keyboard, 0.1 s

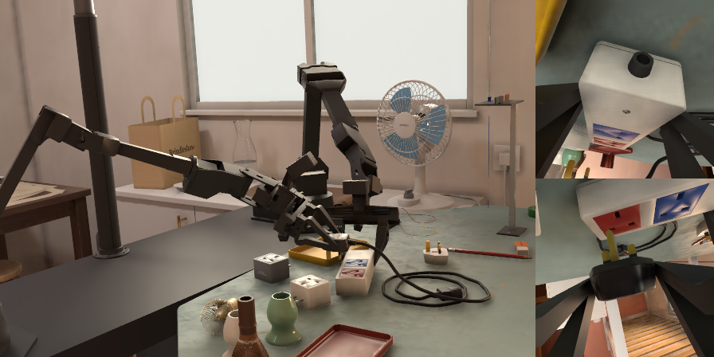R 104 327 1074, 82 53 -23, 27 0 96, 49. L 160 400 1173, -14 83 -54, 96 -1 -28, 56. Camera 424, -1 19 98, 100 6 0

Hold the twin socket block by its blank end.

R> d2 f2 x5 L> x5
